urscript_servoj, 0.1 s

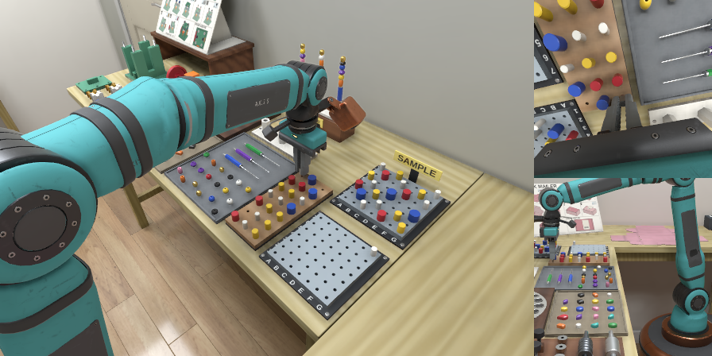R joints -19 6 100 0 74 14, 675 209 27, 0 0 -100, -8 100 0, 10. Camera 232 -296 565, 42 64 -65, 80 -59 -6
servoj([-0.3292, 0.1026, 1.7452, -0.0011, 1.2911, 0.2469])
rq_move(233)

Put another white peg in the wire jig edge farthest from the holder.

servoj([-0.3164, 0.0868, 1.7244, 0.0012, 1.3270, 0.2335])
rq_move(255)
